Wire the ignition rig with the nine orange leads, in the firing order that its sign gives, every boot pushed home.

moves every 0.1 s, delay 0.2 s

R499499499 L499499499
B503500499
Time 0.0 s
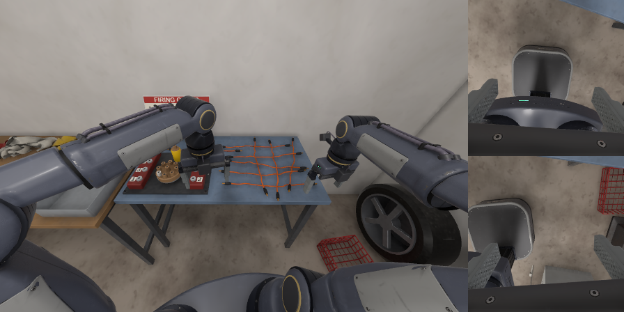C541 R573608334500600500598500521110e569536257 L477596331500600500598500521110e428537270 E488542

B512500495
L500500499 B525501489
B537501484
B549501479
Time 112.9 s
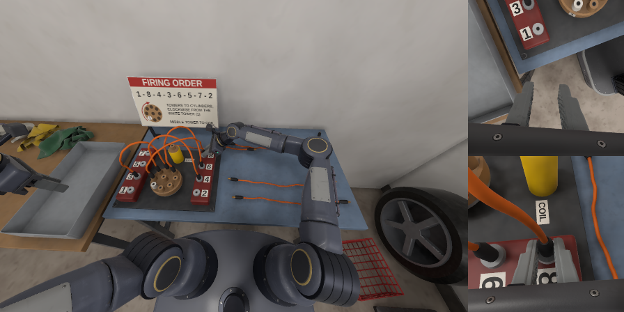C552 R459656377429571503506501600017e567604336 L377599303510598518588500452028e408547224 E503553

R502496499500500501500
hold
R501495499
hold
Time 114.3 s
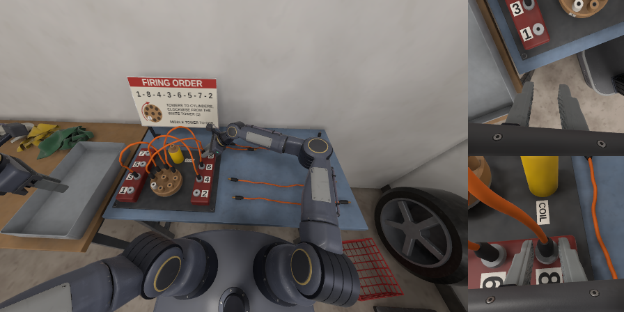C552 R459656377429571503505501600028e568605336 L377599303510598518588500452028e409547223 E503553

R504495499
R508490499
R515483499
R520478498
R526470498
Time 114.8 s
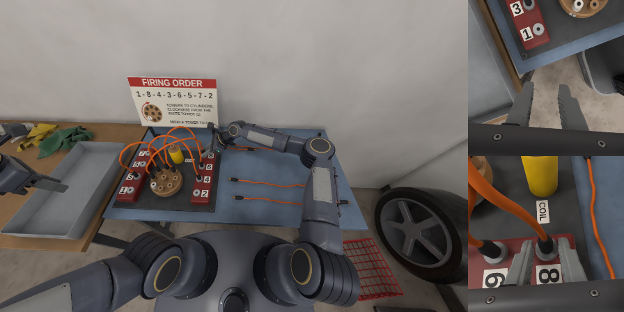C552 R461653377429571503505501600028e569604335 L377599303510598518588500452028e409547223 E503553

R528466498
R530464498
R529465498
R528468499498502500500e519488489
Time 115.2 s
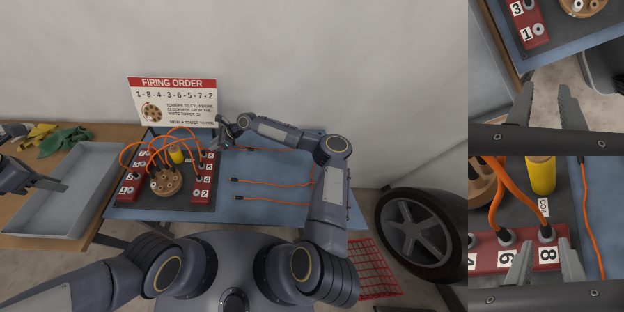C552 R472641376429571503505501600028e577598332 L377599303510598518588500452028e409547223 E503553

R527472501495505500500
R524482504488511501500
R519492508481518501500
R516503513474525501500
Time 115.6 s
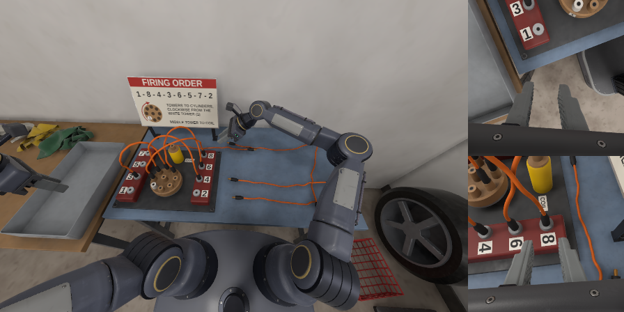C552 R483629377429571503510506599028e585592327 L377599303510598518588500452028e408547223 E503553

R513510515469530501500
R512514516467533501500
R511515516466534501500e494500503
R511515517466534501500e493502504
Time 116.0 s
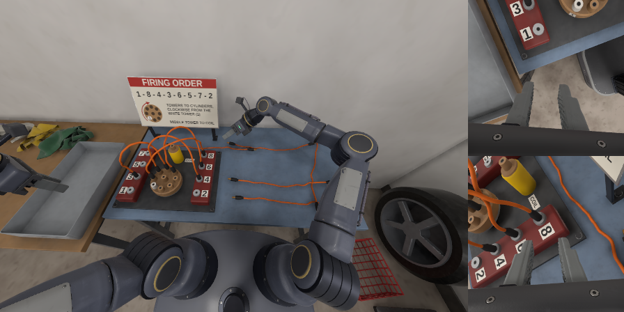C552 R489631382429570502544542580028e587589326 L377599303510598518588500452028e408547223 E503553

R511515516466533501500e492501504
R511514516466533500500e491501504
R511515516466534500500
R511515516466534500500
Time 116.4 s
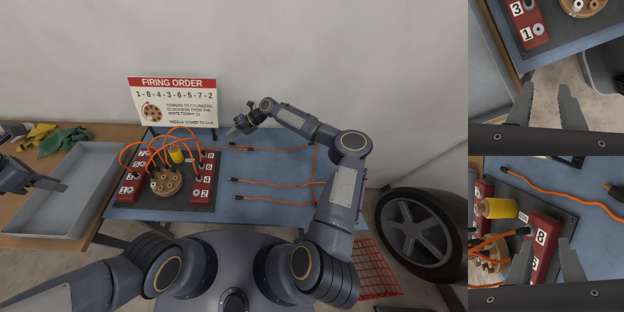C552 R493637389429571502569569522028e584589327 L377598303510598518588500452028e408547223 E503553

R511515517466534500500
R511515517466535500500
R511515516466534501500
R511515516466535501500
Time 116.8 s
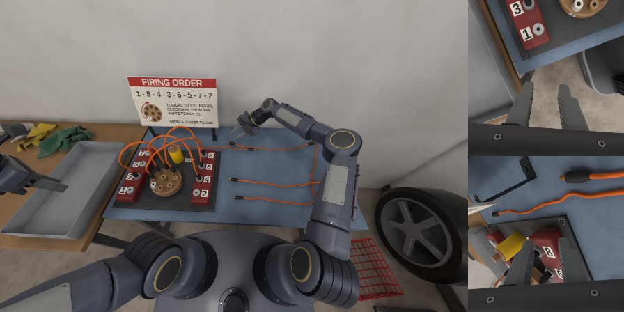C552 R498643397430571501563563455028e579589329 L377598303509598518588500452028e408547223 E503553

R511515516466534500500
R510517515469531500500e486514508
R509519513473528500500e488517509
R508521510479522500500e491518507
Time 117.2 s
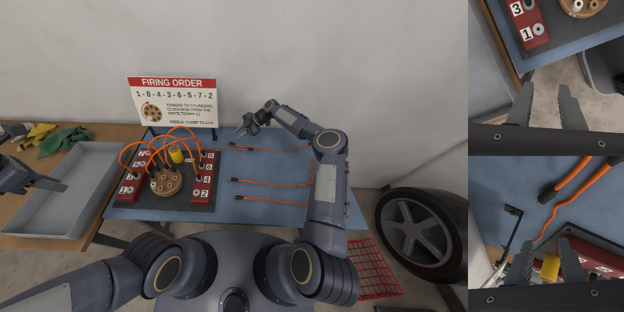C552 R502650404430571500528528408028e574592332 L377598303509598518588500452028e408547223 E503553

R505520507485515500500
R503518503492508500500
R501512501497503500500
R501506500
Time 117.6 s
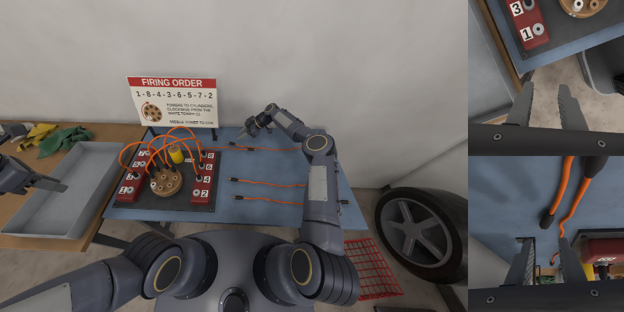C552 R505659408430571500501501400028e570599334 L377599303510598518588500452028e408547223 E503553

R501501499
hold
hold
hold
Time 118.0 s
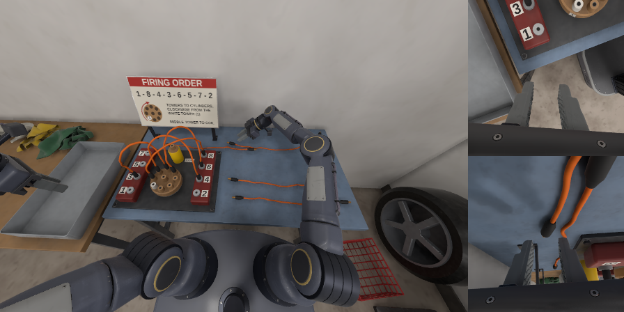C552 R505661408430571500500500400028e569602335 L377598303510598518588500452028e409547223 E503553

hold
hold
hold
R500499499
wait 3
R499499497500506500500
R498500495500512500500
R496502493501518501500
R494505493500520502500
